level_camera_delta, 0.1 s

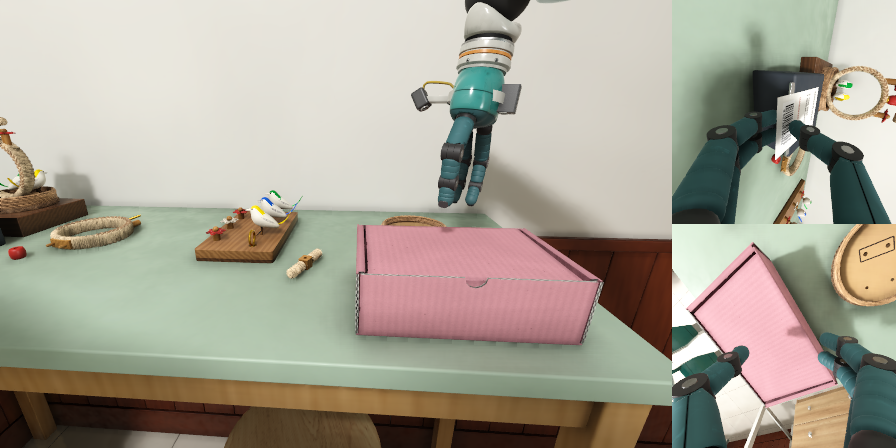R 156 96 400, -13 98 -13, 55 18 82, 78, tips 0 -48 146, 12 47 147, -12 46 146. L -679 143 406, 5 58 81, 4 -82 58, 10, tips 0 14 146, 12 -13 147, -12 -14 147. Base. Head 5 19. Camera 225, 0 32 95, 100 0 0

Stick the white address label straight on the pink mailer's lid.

R500500500500499500497t500505500i500496500m500496500 L501500500500501500491t500495500i500505500m500505500 B500500500
